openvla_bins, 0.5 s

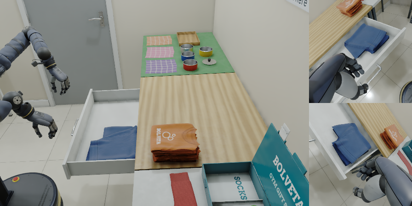R -494 140 1202, -11 87 49, 91 -11 40, 24, tips 15 27 124, 21 67 126, 4 67 125, -12 68 121, -28 70 109. L -547 -65 1519, -17 88 45, -94 -28 19, 25, tips 15 -27 124, 21 -67 125, 4 -67 125, -13 -67 122, -28 -69 109. Base. Camera 1052, -5 -83 -55

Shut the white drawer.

130 160 149 128 128 128 65 128 128 128 128 128 128 128 128 128 128 128 128 128 128 128 130 159 149 128 128 128 67 128 128 128 128 128 128 128 128 128 128 128 128 128 128 128 128 128 128
